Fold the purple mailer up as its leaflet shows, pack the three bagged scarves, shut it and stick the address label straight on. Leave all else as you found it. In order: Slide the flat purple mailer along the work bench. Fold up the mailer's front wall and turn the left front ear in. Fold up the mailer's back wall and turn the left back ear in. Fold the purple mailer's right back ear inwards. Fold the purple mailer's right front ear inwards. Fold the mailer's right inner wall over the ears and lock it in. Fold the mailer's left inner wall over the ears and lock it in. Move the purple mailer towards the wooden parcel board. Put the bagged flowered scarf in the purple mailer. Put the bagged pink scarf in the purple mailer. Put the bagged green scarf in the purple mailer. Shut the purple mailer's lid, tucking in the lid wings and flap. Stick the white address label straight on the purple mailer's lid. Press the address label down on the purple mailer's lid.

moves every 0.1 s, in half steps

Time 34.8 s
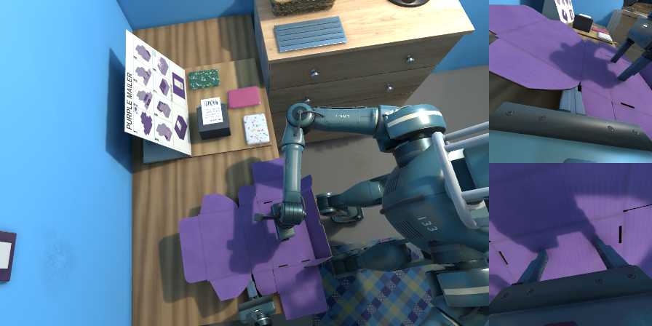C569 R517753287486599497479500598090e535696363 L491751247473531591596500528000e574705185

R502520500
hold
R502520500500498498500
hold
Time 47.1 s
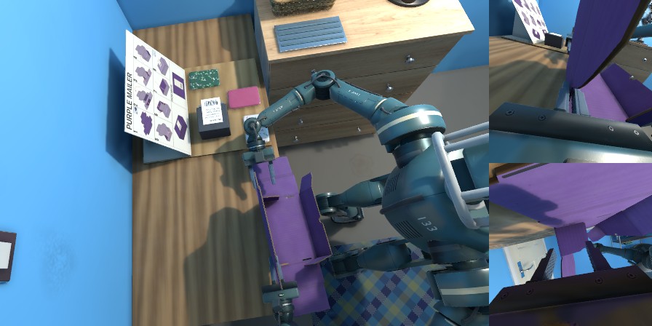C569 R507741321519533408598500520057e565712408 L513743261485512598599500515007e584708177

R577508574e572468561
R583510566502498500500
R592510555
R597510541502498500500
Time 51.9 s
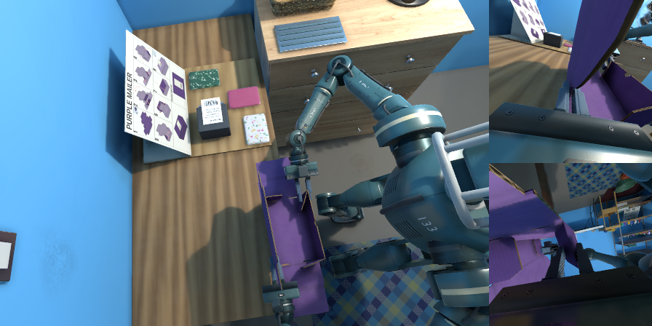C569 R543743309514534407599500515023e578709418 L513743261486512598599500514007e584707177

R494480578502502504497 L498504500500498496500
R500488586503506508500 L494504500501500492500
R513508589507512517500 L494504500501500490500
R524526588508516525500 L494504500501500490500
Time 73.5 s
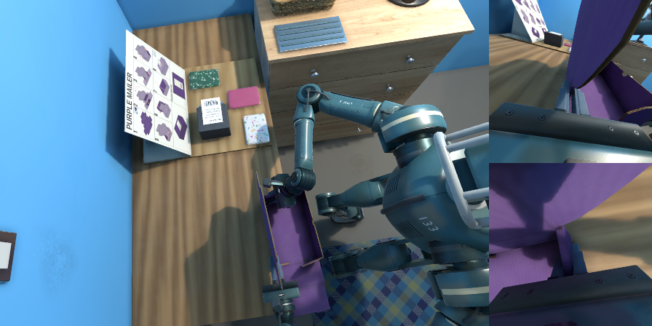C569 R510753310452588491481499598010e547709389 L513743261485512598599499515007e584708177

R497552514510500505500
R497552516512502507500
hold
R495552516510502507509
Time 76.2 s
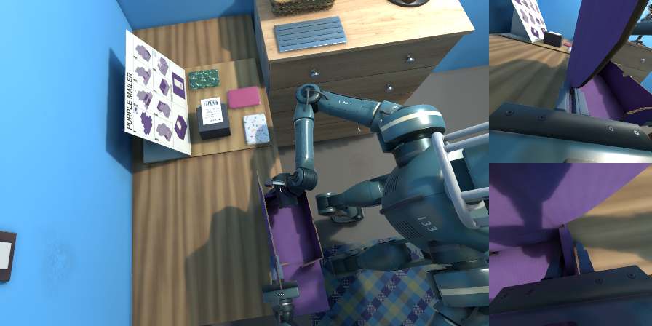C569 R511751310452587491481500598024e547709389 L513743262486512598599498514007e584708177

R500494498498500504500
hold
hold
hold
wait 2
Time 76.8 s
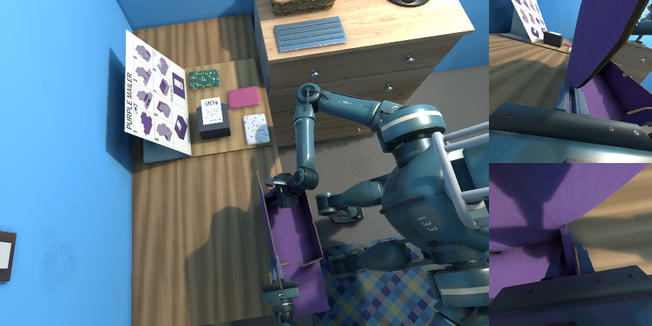C569 R511750310451587491481500598024e547709390 L513743262486512598599498514007e584708177

R500504502
hold
R500504500
hold
hold
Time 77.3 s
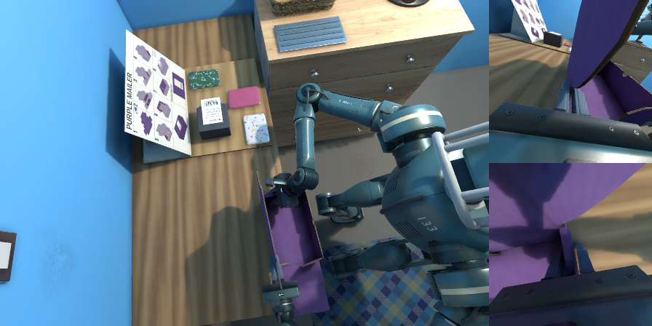C569 R511751310451587491481500598024e547709390 L513743262486512598599498514007e584708177

R504502500500502500500
R508502503500502500476 L498504500498498500515
L500504504500496502500
R502502502 L504502506498494504500
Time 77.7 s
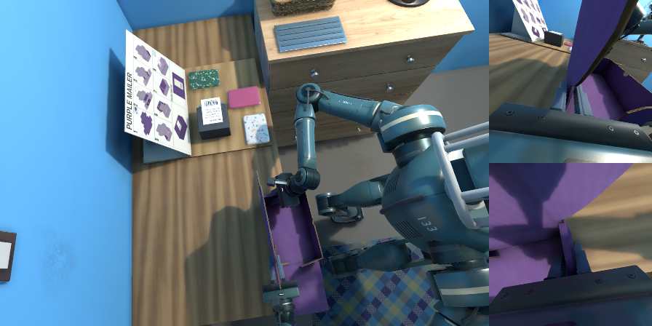C569 R512751311451587491482500598018e548709390 L513743262485513598599499515015e584708177

L507498482490496501500
L509494455480498499500
L519494433474498496500
L535496432472500494500
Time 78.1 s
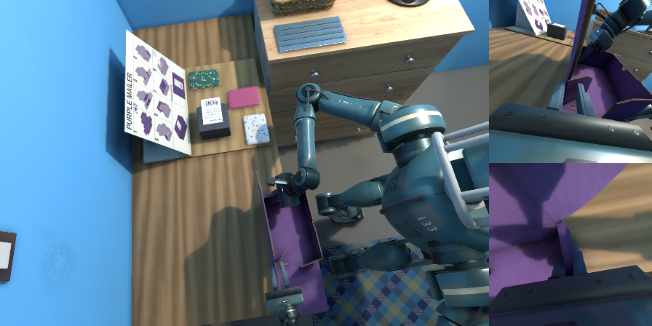C569 R512751311451587491482500598009e548709390 L516742254482525595598501518022e589702172

L565502457480500497500
L589508487e569476465
L596510507498500500500
L585508518498502500500
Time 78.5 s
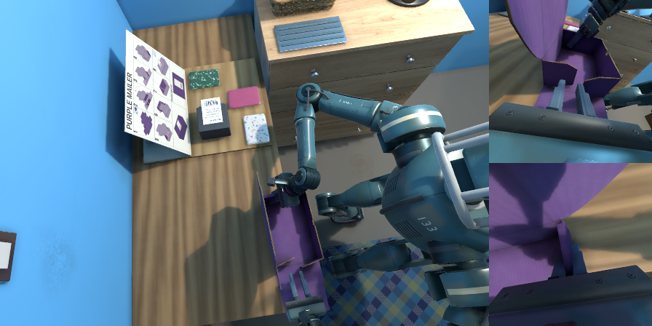C569 R512751311451587491482500598009e548709390 L532743249482533593598501518022e603696165

L556510534498502498500
L522508550
L504508558
L500506548
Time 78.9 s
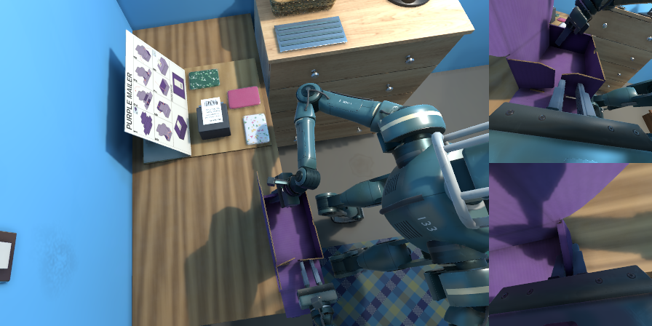C569 R512751311451587491482500598009e548709390 L540745258483534592598500518022e604697165

L507502511
L514498469
L522496442
L529496432498498502500
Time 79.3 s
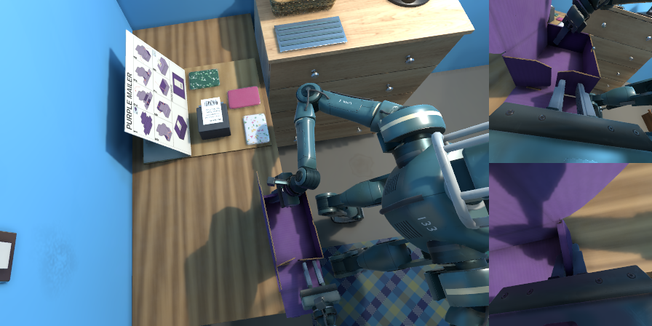C569 R512751311451587491482500598009e548709390 L543745255483534592598500518022e608696163

L543500437495494508500
L558506448491490513500
L569512461487486517500
L572516471485484519500
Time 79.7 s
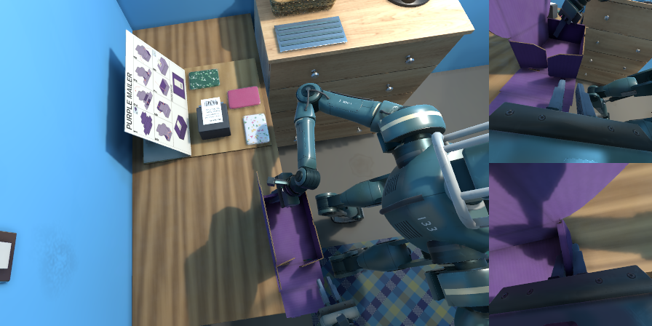C569 R512751311451587491482500598009e548709390 L554746243473538589596510525022e628693160

L564514481485486517500
L549510486489488513500
L527506492493494508500
L510502497
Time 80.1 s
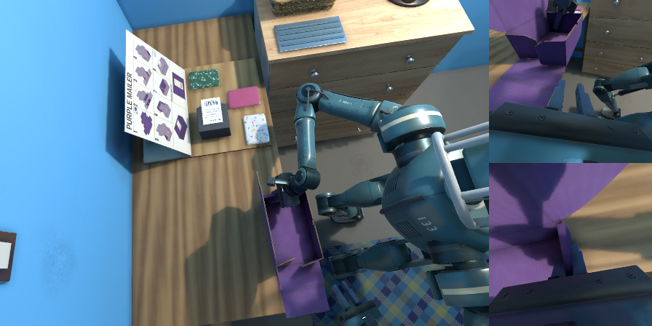C569 R512751311451587491482500598009e548709390 L565748240462542582592522532022e644689162

L500500500
hold
hold
hold
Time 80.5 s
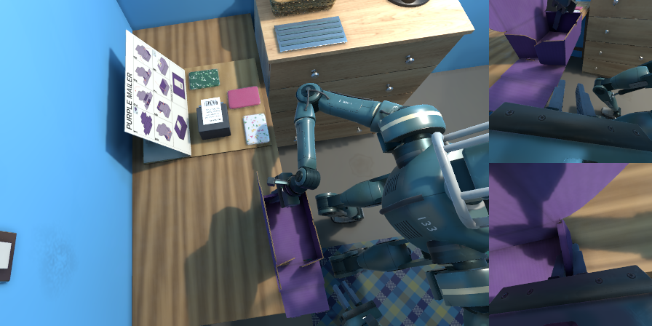C569 R512751311451587491482500598009e548709390 L565748240462542582592522531022e644689162

L503528484494490502500
L509558467488482503500
L509580455484474503500
L502584450482472503500
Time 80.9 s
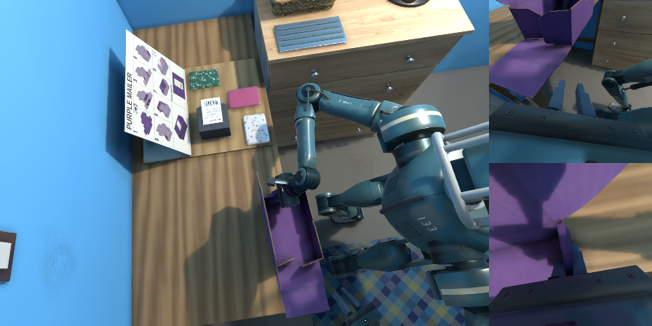C569 R512751311451587491482500598009e548709390 L566761233450548572587527542022e646689162

L477562458486482501500
L450532472494492500508
L435508483498498500500
L437490489498500502540
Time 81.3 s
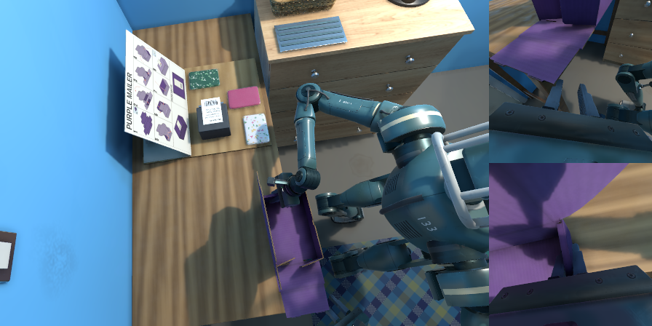C569 R512751311451587491482500598009e548709390 L556766227446551567584530546034e638692161

L462462495494508506540
L488438501489514511540
L500432504485520515533
L500436506481526517500
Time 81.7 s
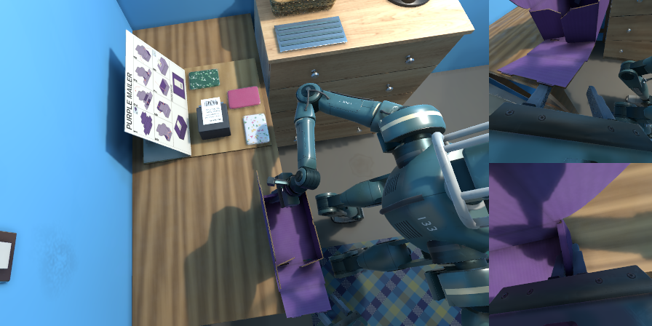C569 R512751311451587491482500598009e548709390 L552754227449553568586540532070e640691161

L495442508479528518500
L489446511481528519500
L481452515481528519500
L475456518480528521500
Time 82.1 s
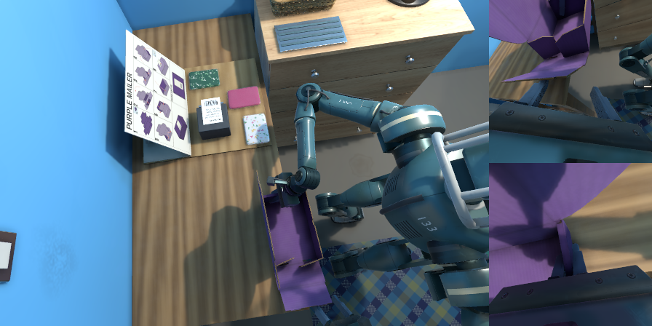C569 R512751311451587491483501599009e548709390 L550743229456557569583555507080e640690161

L470460522482528521500
L466464522482528521500
L464470523483528519500
R500500498500498500500 L464476527480528521500e440494498
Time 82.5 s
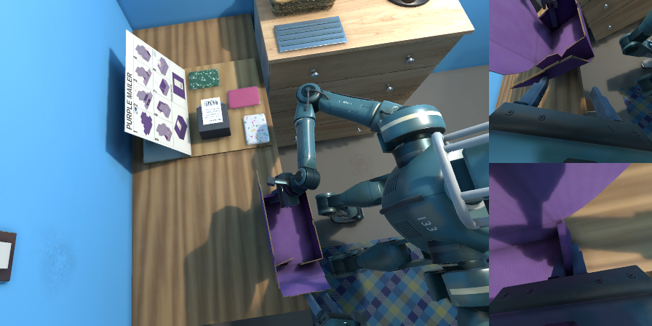C569 R512751311451587492483500599009e548709390 L544737233461560570574565485080e631690160

L466480530482528521500e438490499
L466484530482528521500e438490501
L465490534483528519500e437494507
L467494540483528519500e435494511
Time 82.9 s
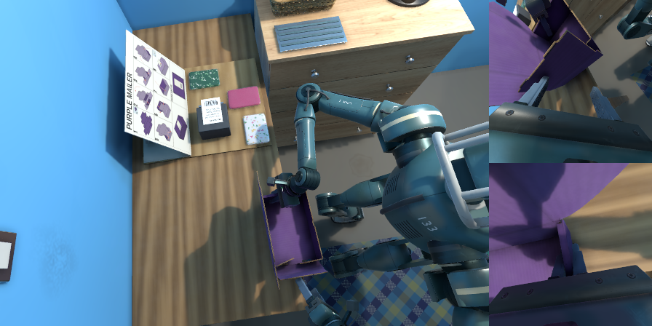C569 R512751311451587492483500599009e548709390 L535733241468564569556572459080e617688161

L469496542482528521500e437488513
L471500542482526521500e439488515
L471506538482526521500e441496518
L475510534482526523500e449498518
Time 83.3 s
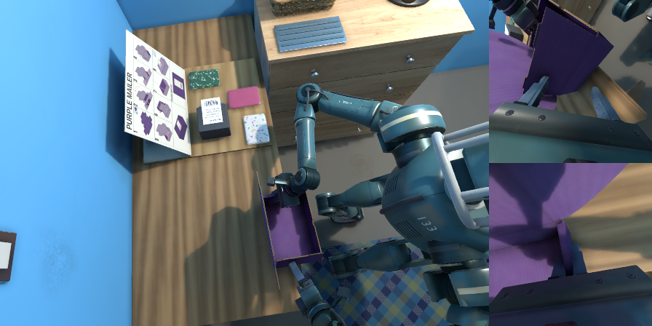C569 R512751311451587491483500599009e548709390 L529733250471568567534573440080e604687164

L478514530480524523500
L478514528478522522497
L478514524476518524500
L481516519474516524494
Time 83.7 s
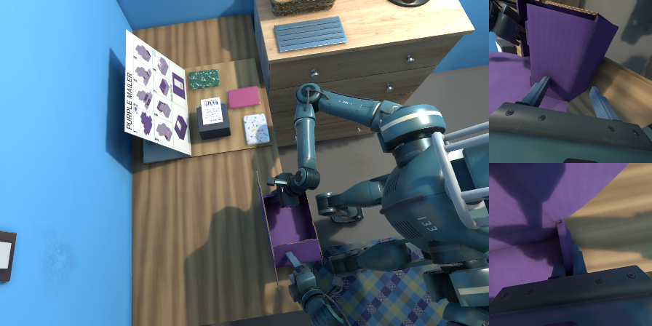C569 R512751311451587492483500599009e548709390 L525736255468573560511566425073e595685168

L485516515470512522500
L487520511469506518494
L489520509467500516500
L491522507463496513500
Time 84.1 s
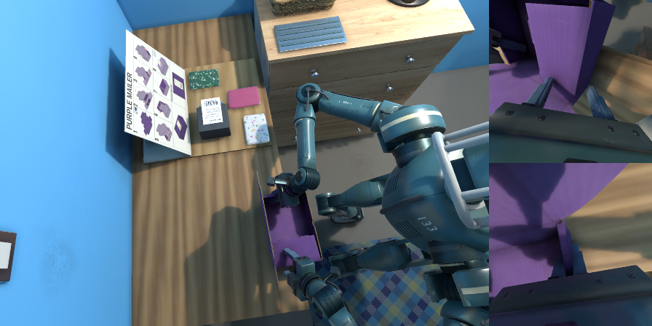C569 R512751311451587492483500599009e548709390 L522739257462580546500550413066e587682172

L495522508463492509500
L498522506463488507490
L500522502463484507500
L500528496464482505470e448480550
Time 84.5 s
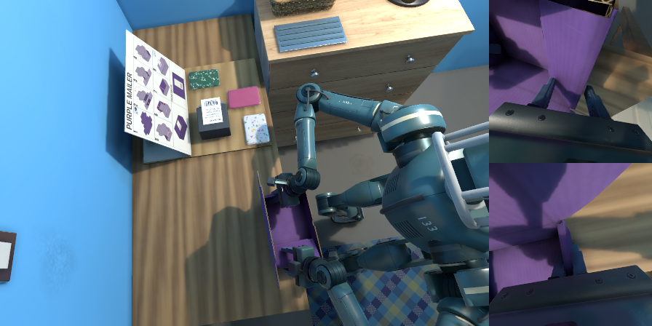C569 R512751311451587491483500599009e548709390 L522743259453586520505525403056e577678181

L501530492468484504500
L501526490472486502500
L503530488478488500500
L503532488484490499469
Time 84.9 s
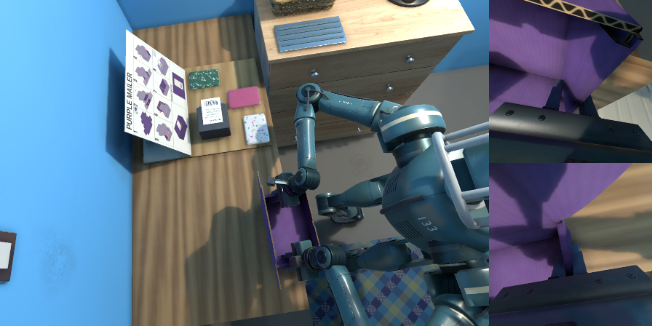C569 R512751311451587491483500599009e548709390 L522748256449586494516503401026e569676190

L501522490490494497500
hold
hold
hold
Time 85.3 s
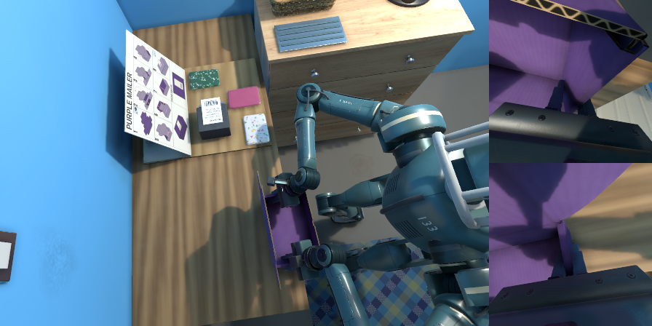C569 R512751311451587491483500599009e548709390 L522748256449586493517502401023e568676191

hold
L502520494
hold
hold
